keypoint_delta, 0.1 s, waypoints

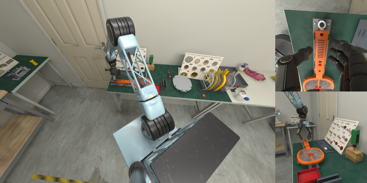R -251 824 759, 2 100 0, 10 0 99, 51, tips 0 -38 176, 30 36 178, 0 36 178, -30 35 178. Camera 912, 0 82 57, 100 0 0

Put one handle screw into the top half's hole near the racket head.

R502500499493501461501500542t500474506i500541502m500525504r500536504
